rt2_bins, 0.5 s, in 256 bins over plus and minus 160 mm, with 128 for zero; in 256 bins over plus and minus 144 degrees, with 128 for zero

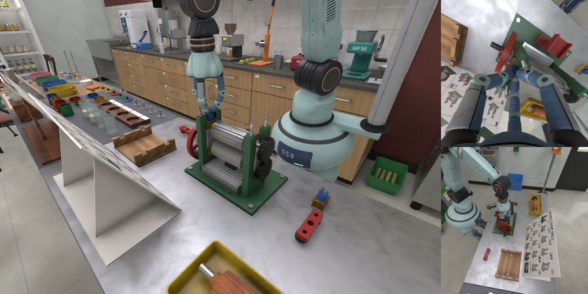R 372 -134 212, -5 0 -100, 1 100 0, 7, tips 0 -11 146, 10 6 147, -10 6 146. Base. Camera 751 278 424, -61 -59 -52, -69 72 -1

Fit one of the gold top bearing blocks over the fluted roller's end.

0 128 128 128 128 128 128 216 128 119 129 137 133 129 120 133 130 128 128 128
